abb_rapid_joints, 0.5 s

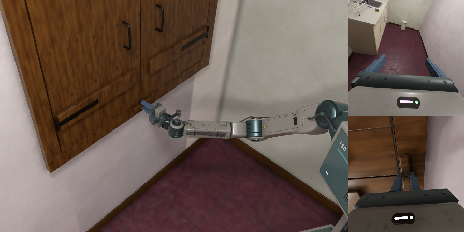R joints 21 36 65 -56 -44 -1, 665 -755 824, 53 -85 0, 0 0 -100, 22. L joints 51 106 109 -97 80 46, 414 610 1389, 84 32 -43, 44 -87 21, 110. Torso joints 642. Camera 953 559 2143, -22 -66 -72, -96 26 5
T_ROB_R: MoveAbsJ [21.0,35.8,65.3,-56.2,-43.9,-0.8], vmax, fine, tool0;
T_ROB_R: g_MoveTo 21.7;
T_ROB_L: MoveAbsJ [50.9,105.6,108.7,-96.9,80.4,45.6], vmax, fine, tool0;
T_ROB_L: g_MoveTo 110.0;
Set_torso [642.2];

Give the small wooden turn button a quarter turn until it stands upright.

T_ROB_R: MoveAbsJ [21.0,35.8,65.0,-56.5,-43.8,-25.8], vmax, fine, tool0;
T_ROB_R: g_MoveTo 0.0;
T_ROB_L: MoveAbsJ [50.6,105.9,108.7,-96.7,80.0,45.7], vmax, fine, tool0;
